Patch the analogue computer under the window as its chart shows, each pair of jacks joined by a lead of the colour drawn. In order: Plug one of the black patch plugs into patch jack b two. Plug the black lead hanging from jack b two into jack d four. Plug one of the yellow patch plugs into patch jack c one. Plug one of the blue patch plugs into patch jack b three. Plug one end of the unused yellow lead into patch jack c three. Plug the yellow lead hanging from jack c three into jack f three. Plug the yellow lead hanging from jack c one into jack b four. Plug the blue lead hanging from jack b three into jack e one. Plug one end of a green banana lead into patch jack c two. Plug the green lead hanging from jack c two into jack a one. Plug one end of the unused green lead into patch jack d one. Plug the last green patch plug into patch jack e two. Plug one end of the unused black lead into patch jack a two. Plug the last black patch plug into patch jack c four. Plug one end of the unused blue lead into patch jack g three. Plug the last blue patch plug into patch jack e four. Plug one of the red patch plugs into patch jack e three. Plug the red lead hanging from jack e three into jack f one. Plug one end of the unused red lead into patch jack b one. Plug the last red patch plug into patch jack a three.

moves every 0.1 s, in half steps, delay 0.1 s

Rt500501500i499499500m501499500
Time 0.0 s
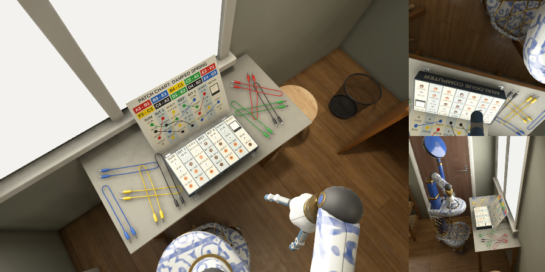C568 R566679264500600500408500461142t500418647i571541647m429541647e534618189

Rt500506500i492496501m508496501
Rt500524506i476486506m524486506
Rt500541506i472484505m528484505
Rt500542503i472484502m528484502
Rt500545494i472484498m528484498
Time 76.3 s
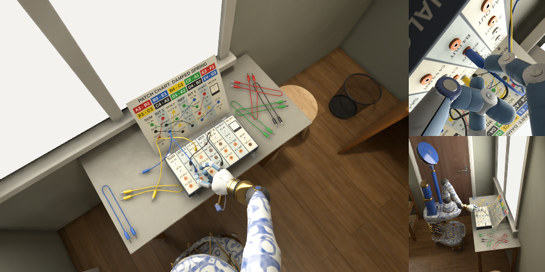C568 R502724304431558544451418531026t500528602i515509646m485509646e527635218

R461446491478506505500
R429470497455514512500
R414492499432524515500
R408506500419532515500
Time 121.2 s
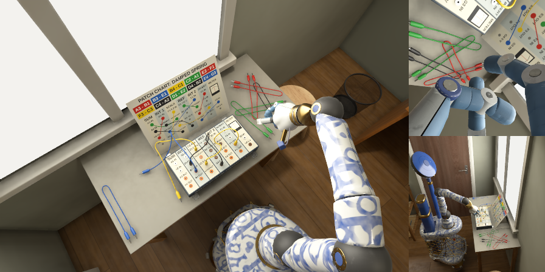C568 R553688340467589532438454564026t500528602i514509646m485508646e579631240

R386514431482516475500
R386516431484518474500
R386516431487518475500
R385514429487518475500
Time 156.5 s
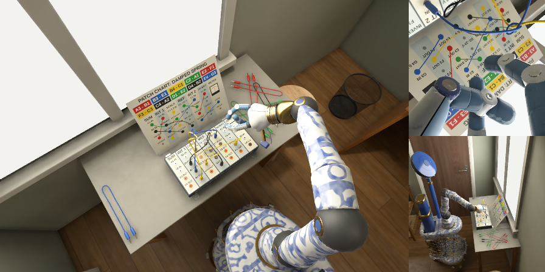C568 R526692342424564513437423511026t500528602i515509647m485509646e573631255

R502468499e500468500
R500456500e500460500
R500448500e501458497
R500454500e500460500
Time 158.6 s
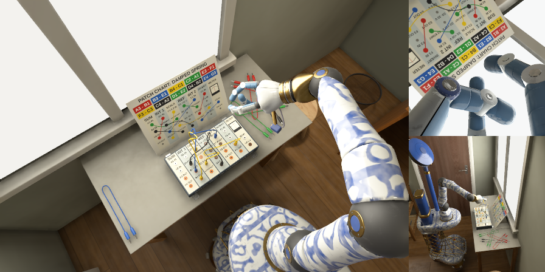C568 R526660342424564513437423511026t500528602i515509647m485509646e573600255

B500482500
B500472500
B500463500
B500457500
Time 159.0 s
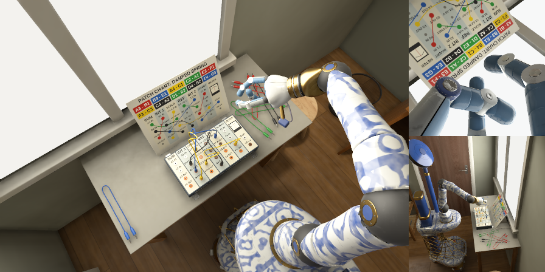C568 R535660349424564513437423511026t500528602i515509647m485509646e583600262

B500452500
B500449499
B499449499
B499450500
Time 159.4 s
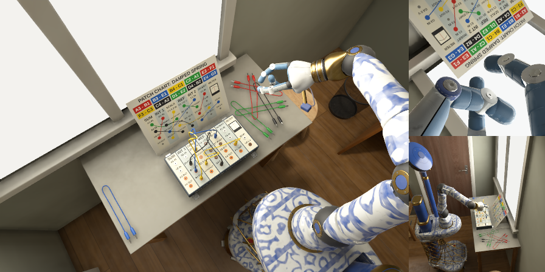C568 R551660360424564513437423511026t500528602i515509647m485509646e596600271

B500453500
B500458500
B500466500
B500475500
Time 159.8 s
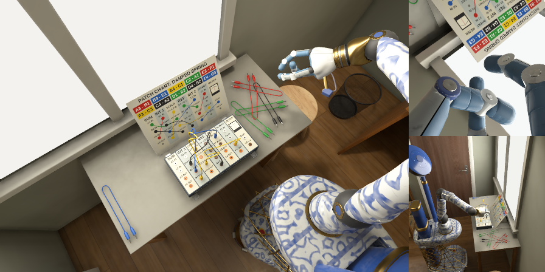C568 R568660371424564513437423511026t500528602i515509647m485509646e613600283

B500484500
B500493500
hold
hold
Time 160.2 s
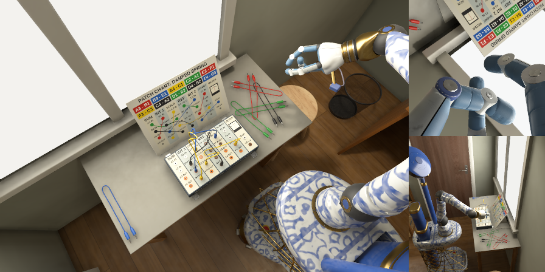C568 R573660375424564513437423511026t500528602i515509647m485509646e620600288

hold
hold
hold
hold
R495496502490504487500
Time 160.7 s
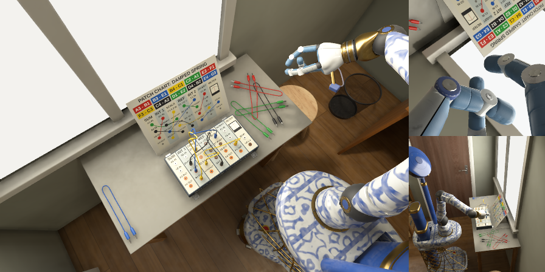C568 R572660374424564513437423511026t500528602i515509647m485509646e620600288

R485500505476510471500
R468532508463520453500
R458568510455526439500
R453584512456530432500
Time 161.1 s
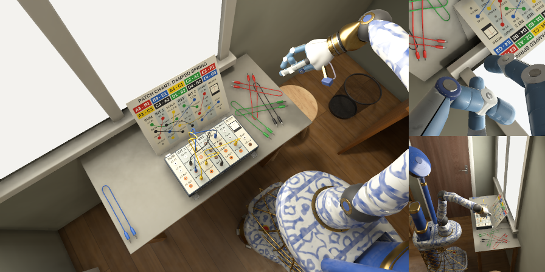C568 R567668375450587502419453537026t500528602i515509647m485509646e615602296

R453590512461534428500
R453590512467536427500
R453592512472536427500
R457594511478532436500
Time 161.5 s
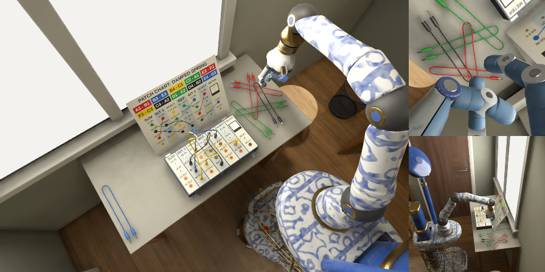C568 R558688378501598483423512563026t500528602i515509647m485509646e595615317

R462590508485524447500
R476572504493514470500
R490550502
R500524500502500499500
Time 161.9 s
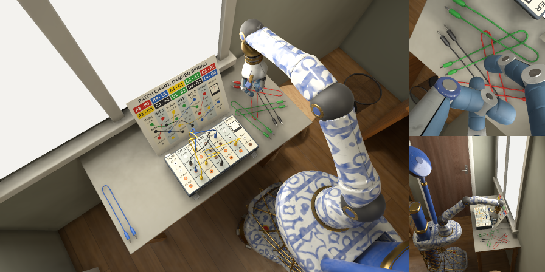C568 R553704379523594474437535570026t500528602i515509647m485509646e582630326

hold
hold
hold
R500500500
hold
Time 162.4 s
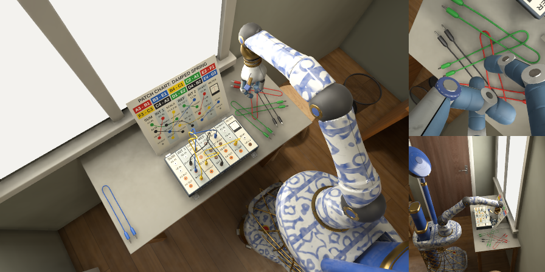C568 R553705379523594475437534570026t500528602i515509647m485509646e581631327

R501496502501508502500
R501492506505522502500
R500504511510542502500
R501528517512566503500
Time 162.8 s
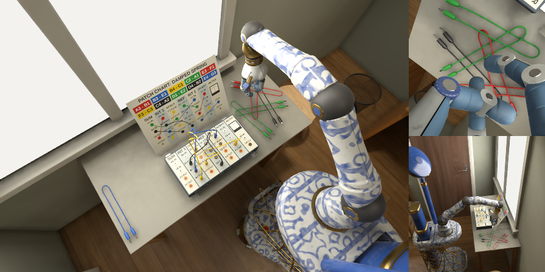C568 R553705380519595475445531578026t500528602i515509647m485509646e582630327

R500544520511580504500
R502550519509586505500
R502552519505586506500
R502550519501586506500
